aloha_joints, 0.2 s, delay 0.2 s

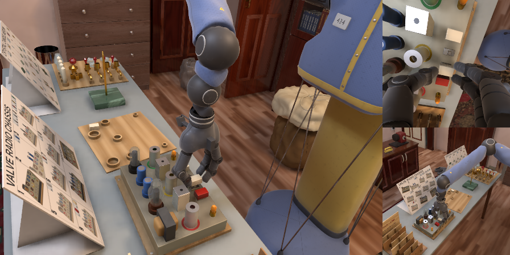R joints 102 6 -116 89 -66 14 -18, 764 111 98, -3 0 -100, -98 -18 3, 30, tips 0 -28 176, 15 25 178, -15 22 178. Torso joints 716. Base. Camera 1089 616 651, -42 -72 -55, -89 46 8
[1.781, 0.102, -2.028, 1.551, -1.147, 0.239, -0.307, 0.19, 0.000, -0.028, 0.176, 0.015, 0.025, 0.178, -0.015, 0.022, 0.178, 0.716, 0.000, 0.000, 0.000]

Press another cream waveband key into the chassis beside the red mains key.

[1.773, 0.098, -2.031, 1.541, -1.146, 0.239, -0.312, 0.10, 0.000, -0.023, 0.175, 0.015, 0.020, 0.177, -0.015, 0.018, 0.176, 0.716, 0.000, 0.000, -0.001]
